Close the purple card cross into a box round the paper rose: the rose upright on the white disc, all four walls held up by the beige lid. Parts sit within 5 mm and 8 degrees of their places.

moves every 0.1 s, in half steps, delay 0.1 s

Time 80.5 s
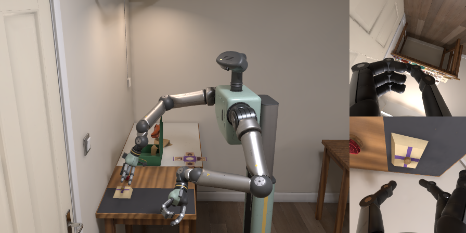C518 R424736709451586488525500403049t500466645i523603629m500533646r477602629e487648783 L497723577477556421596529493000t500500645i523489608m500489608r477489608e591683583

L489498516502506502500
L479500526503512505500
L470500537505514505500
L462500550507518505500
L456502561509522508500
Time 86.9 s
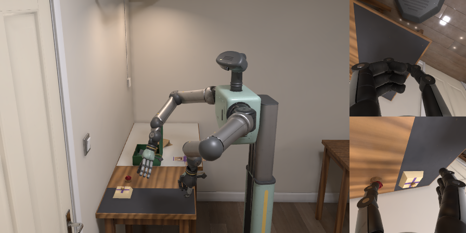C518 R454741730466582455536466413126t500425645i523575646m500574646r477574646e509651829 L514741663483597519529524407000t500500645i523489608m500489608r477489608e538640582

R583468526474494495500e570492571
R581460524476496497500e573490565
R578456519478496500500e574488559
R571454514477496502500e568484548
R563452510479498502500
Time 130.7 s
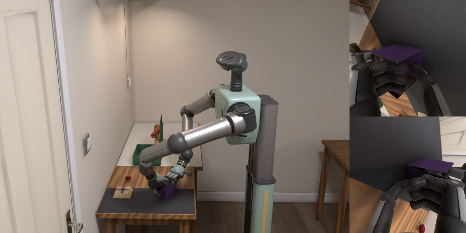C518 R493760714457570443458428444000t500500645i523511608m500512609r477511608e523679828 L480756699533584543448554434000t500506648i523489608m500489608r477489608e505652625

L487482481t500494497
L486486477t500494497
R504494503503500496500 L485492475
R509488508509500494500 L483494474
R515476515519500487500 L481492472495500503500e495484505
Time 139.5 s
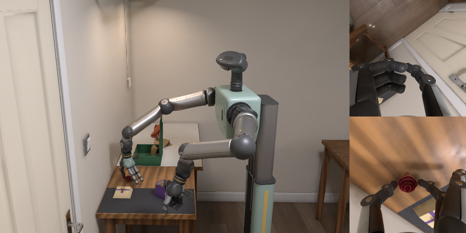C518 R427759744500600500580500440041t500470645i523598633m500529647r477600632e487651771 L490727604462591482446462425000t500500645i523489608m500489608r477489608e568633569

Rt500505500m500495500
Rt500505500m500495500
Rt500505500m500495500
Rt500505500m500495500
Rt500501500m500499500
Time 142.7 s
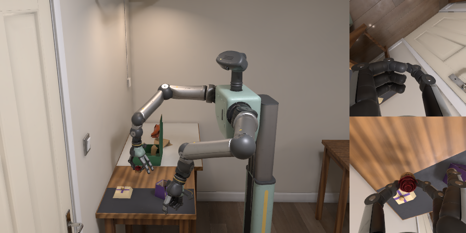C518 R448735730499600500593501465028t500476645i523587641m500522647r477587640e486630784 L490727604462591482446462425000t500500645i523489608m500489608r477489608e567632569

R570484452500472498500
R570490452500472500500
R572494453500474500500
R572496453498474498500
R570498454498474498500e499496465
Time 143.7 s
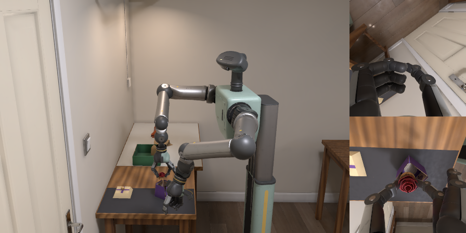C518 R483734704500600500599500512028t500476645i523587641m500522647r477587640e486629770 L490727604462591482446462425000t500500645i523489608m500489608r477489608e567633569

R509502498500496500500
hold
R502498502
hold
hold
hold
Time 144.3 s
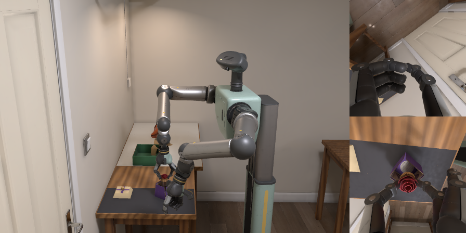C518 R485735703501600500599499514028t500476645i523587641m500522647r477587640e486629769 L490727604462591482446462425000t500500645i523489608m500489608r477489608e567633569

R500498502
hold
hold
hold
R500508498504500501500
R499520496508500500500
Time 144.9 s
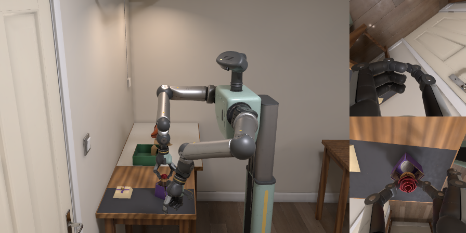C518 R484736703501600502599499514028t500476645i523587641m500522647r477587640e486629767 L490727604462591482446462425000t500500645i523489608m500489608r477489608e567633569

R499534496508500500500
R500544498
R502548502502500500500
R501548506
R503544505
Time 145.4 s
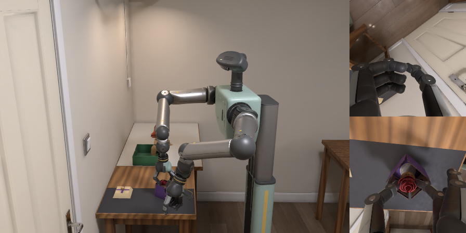C518 R484748702501600506599498514028t500476645i523587641m500522647r477587640e486637761 L490727604462591482446462425000t500500645i523489608m500489608r477489608e567633569

R503540505
R502536502
R502530502
R503524505e502510488
R503516505e502506492
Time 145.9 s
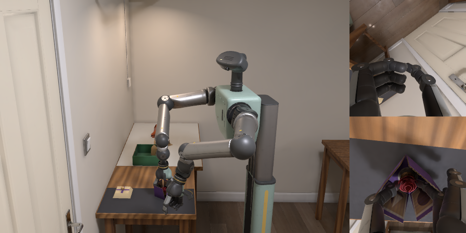C518 R484758703501600506599498514028t500476645i523587641m500522647r477587640e487643759 L490727604462591482446462425000t500500645i523489608m500489608r477489608e567633569

R502508502
R502506502
hold
hold
Rt500504499m500495499
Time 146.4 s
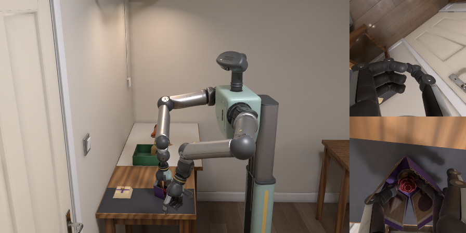C518 R484759703501600505599498514028t500476645i523587641m500522646r477587640e487644759 L490727604462591482446462425000t500500645i523489608m500489608r477489608e567633569

Rt500501500m500498500
Rt500499500m500501500
hold
Rt500499500m500501500
Rt500499500m500502500
Rt500496500m500504500
Rt500494500i500505497m500506500r500505497
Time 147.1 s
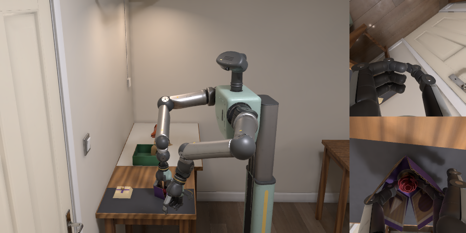C518 R484759703501600506599498514032t500474645i523587641m500524646r477587640e487644759 L490727604462591482446462425000t500500645i523489608m500489608r477489608e567633569

Ri500510493m500506500r500510493
Rt500497500i500511492m500505500r500510493
Rt500499500i500509493m500504500r500510493
Ri500507494m500501500r500507495
Rm500499500r500505496
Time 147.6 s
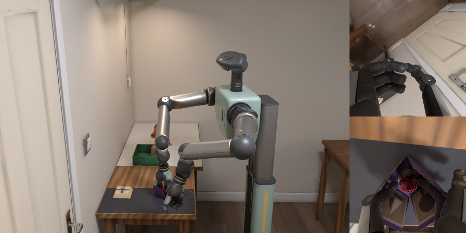C518 R484759703501600506599498514044t500469645i523600632m500531647r477601631e487644759 L490727604462591482446462425000t500500645i523489608m500489608r477489608e567633569

R502494502t500502500
R502488502t500506499i500499500m500493499r500499500
R502480500t500509498i500494505m500487497r500497503
R502468500t500507498i500494505m500489498r500494505
R502456500498500500500t500497500i500503498m500504501r500504496
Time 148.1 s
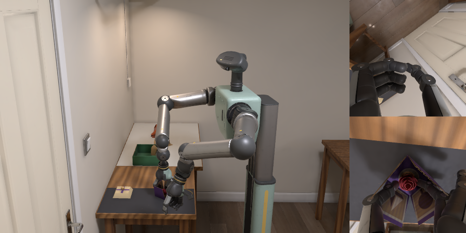C518 R484755703501600505599498514032t500474644i523598633m500524645r477597634e487641760 L490727604462591482446462425000t500500645i523489608m500489608r477489608e567633569

R500444500494500501500t500495500m500506501r500504496
R500440500494498501500t500495501m500506501r500506495
R502440500494490501500m500503500
R502456500496468501500t500499500m500501500
R502474500498444500500m500499500
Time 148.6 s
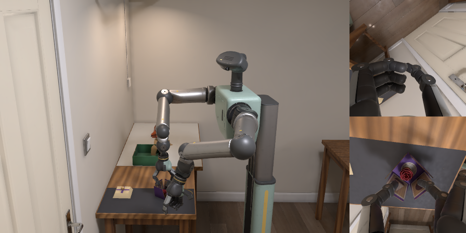C518 R484741702500600500598500521043t500469645i523603629m500530647r477603629e486632766 L490727604462591482446462425000t500500645i523489608m500489608r477489608e567633569

R502488500500426498500e503468486
R502492502500418500500
R504496503500432500500
R504498503500452500500
R502498502498474500500
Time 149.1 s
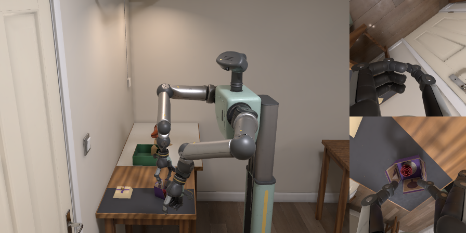C518 R484739702500600501566500575041t500470645i523603629m500529647r477603629e486625763 L490727604462591482446462425000t500500645i523489608m500489608r477489608e567633569

hold
hold
R502498502500500500500
hold
R504498503500504500500t500498500m500502500
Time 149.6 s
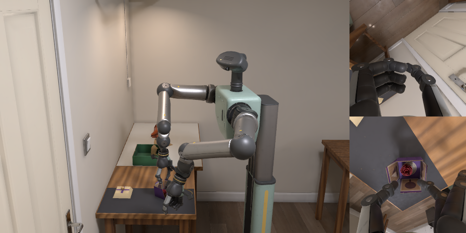C518 R484739702500600500559500580041t500470645i523603629m500529647r477603629e486625764 L490727604462591482446462425000t500500645i523489608m500489608r477489608e567633569

R504500503500518500500t500497500m500503500
R504502503500534502500
R504502501500554502500m500502500
R504504501498570502500
R504506501498576502500
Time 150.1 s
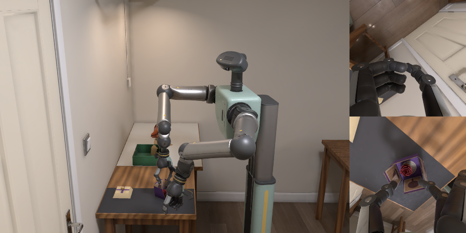C518 R485740702499600499590501544047t500467645i523603629m500531647r477603629e486629766 L490727604462591482446462425000t500500645i523489608m500489608r477489608e567633569

R504508501500572502500e498520502
R504520501500550500500
R504532501500526500500
R504540503500512500500
R502544502
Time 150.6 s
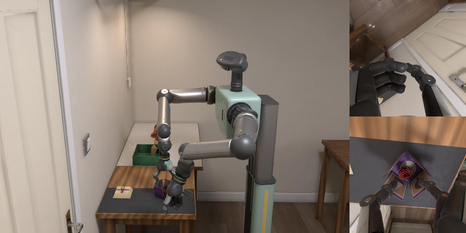C518 R485748702499600500599501512047t500467645i523603629m500531647r477603629e486636765 L490727604462591482446462425000t500500645i523489608m500489608r477489608e567633569

R500546502
R502544502
R502534502
R502526502
R502518502
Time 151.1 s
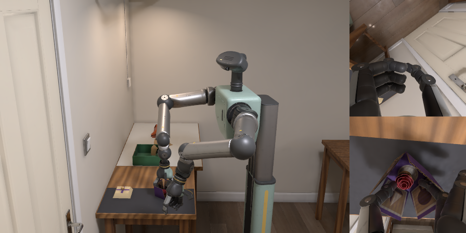C518 R485758702499600500599501512047t500467645i523603629m500531647r477603629e486644763 L490727604462591482446462425000t500500645i523489608m500489608r477489608e567633569

R502510502
R502504502
Rr500499501
hold
hold
R502498502500500498500t500503500m500497500r500500499
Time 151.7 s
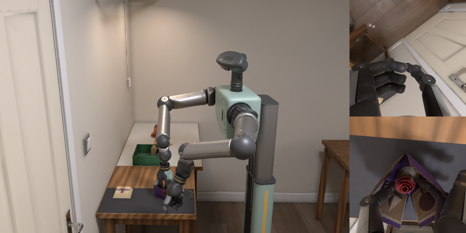C518 R485759702499600500599501512047t500467645i523603629m500531647r477602629e487645763 L490727604462591482446462425000t500500645i523489608m500489608r477489608e567633569

R502498502501500496500t500504500m500495500
R504500501501500496500t500504500m500495500
R504500501499500496500t500505500m500495500
R504498503499500494500
R504498503501500494500t500502500m500496499r500503497
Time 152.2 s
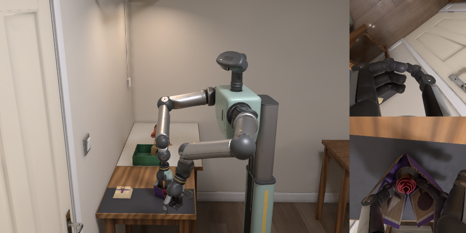C518 R486759702503600500599497512037t500471645i523603629m500526647r477599632e487645763 L490727604462591482446462425000t500500645i523489608m500489608r477489608e567633569

Rt500506499i500498502m500490498r500501499
Rt500510497i500494505m500484495r500498502
Rt500500501i500500499m500502501r500504496
Rt500502500i500501499m500498500r500505496
Rt500503499i500501499m500497499r500503497
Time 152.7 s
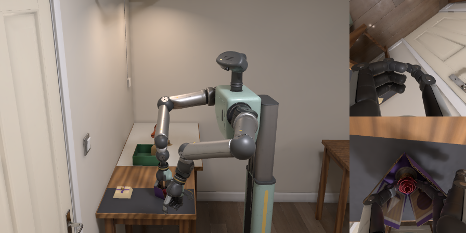C518 R486759702505600500599495512030t500474645i523600631m500522646r477598633e487645763 L490727604462591482446462425000t500500645i523489608m500489608r477489608e567633569

Rt500501499i500499501m500497499r500500501
Rt500500499i500498502m500499499r500498502
Rt500499500
Rt500499500m500501500
Rt500499500m500501500
Rt500496500m500503500
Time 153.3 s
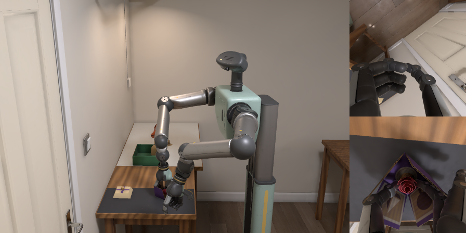C518 R486759702505600500599495512032t500473644i523599632m500522646r477597634e487645763 L490727604462591482446462425000t500500645i523489608m500489608r477489608e567633569

Rm500503500
Rm500503500
Rt500499500i500501499m500504500r500503498
Ri500502498m500503501r500504496
Ri500503498m500503501r500504496
Rr500504497
R502494502
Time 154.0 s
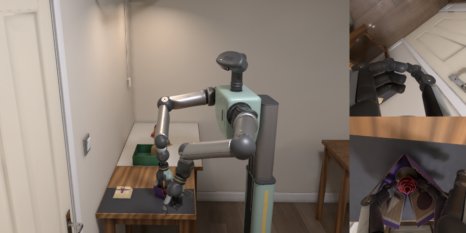C518 R486759702505600500599495512040t500470644i523602630m500527646r477598634e487645763 L490727604462591482446462425000t500500645i523489608m500489608r477489608e567633569

R502490502r500505496
R502480502i500501499
R500468502t500500501i500502498
R498454502500500502500
R500444502499500504500
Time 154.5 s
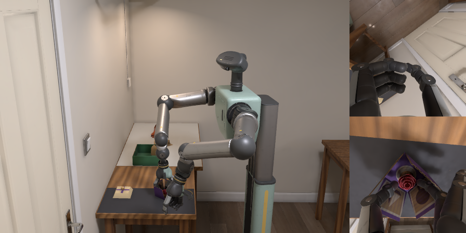C518 R486754702505600500599495512040t500470645i523601631m500528647r477602630e486641764 L490727604462591482446462425000t500500645i523489608m500489608r477489608e567633569

R500440502499498506500i500503497
R500442502499490506500e499452504
R500456502499468504500
R502474502502444502500
R502486502500426500500
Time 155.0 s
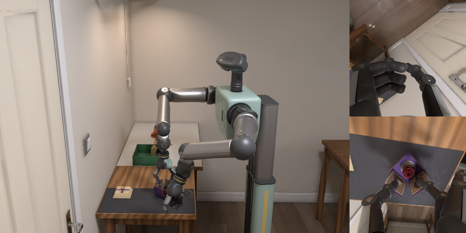C518 R485740702500600500596500529040t500470645i523601631m500528647r477601630e486630765 L490727604462591482446462425000t500500645i523489608m500489608r477489608e568633569

R502494502500420500500
R501496504500432500500
R504498503500450500500
R502498502500474500500
hold
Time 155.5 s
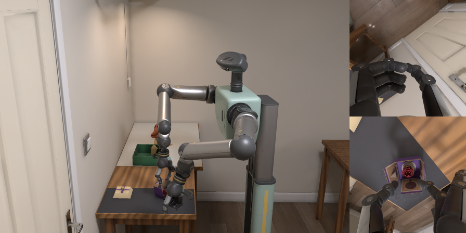C518 R485739702500600500562500579040t500470645i523601631m500528647r477601630e486625764 L490727604462591482446462425000t500500645i523489608m500489608r477489608e567633569

R502498502
hold
R502498502500498500500t500499500m500502500
R502500502500484498500t500497500m500504500
R502502500501466496500
R500502498503446494500
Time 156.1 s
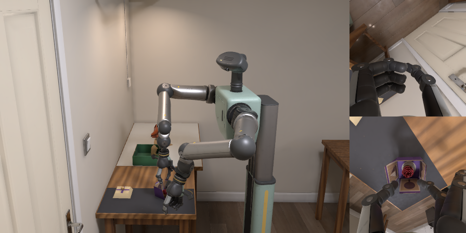C518 R485739702501600501551499586045t500468645i523601631m500531647r477601630e487625763 L490727604462591482446462425000t500500645i523489608m500489608r477489608e567633569

R500504498503432493500t500498500e507482465
R500506498503430493500
R500508498503434493500
R502520500501454494500
R504532503500476498500
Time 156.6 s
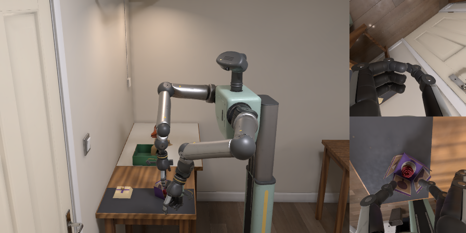C518 R485741701506600506497494600047t500467645i523601631m500532647r477601630e488622754 L490727604462591482446462425000t500500645i523489608m500489608r477489608e567633569

R505542505500490500500
R505544507
R505544507500500500500
R505542505e499540494
R506536503e498542500
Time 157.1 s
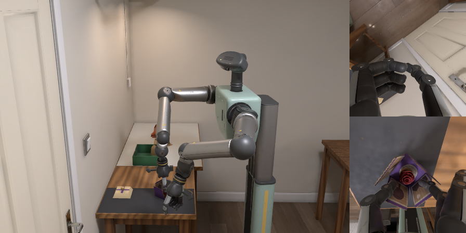C518 R486753702507600507490494599047t500467645i523601631m500532647r477601630e488631751 L490727604462591482446462425000t500500645i523489608m500489608r477489608e567633569

R503526505e497536504
R501516504
R504510503
hold
hold
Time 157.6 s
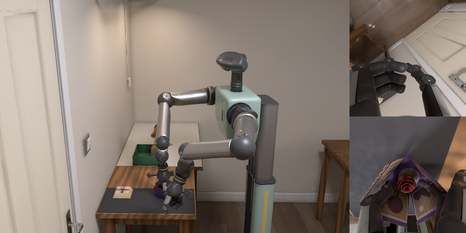C518 R486759702506600507490494599047t500467645i523601631m500532647r477601630e488636752 L490727604462591482446462425000t500500645i523489608m500489608r477489608e567633569

R502498502i500502498
Ri500504497
Rt500502500i500502498m500498500
Rt500505500m500495500
R502498502502500500500
